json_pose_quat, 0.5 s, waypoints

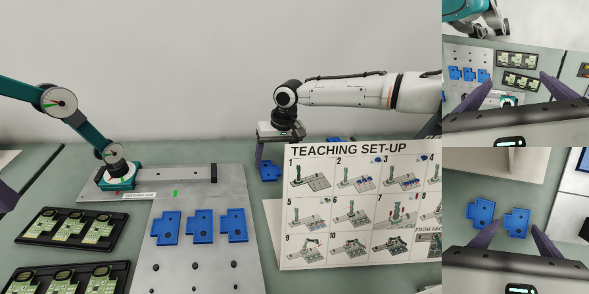R 527 -327 39, 0 -1 -100, 25 97 -1, 88. L 360 260 309, 0 0 -100, 0 100 0, 128. Base. Head -18 41. Camera 150 -25 515, 72 -23 -66, -30 -95 0
{"right": {"position": [0.527, -0.327, 0.039], "rotation": [0.001, 0.124, 0.992, -0.004], "gripper": 0.088}, "left": {"position": [0.360, 0.260, 0.309], "rotation": [0.000, -0.001, 1.000, -0.001], "gripper": 0.128}, "base": [0.000, 0.000, 0.000], "head": [-0.306, 0.723]}

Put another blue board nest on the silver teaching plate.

{"right": {"position": [0.526, -0.326, 0.015]}, "head": [-0.308, 0.721]}
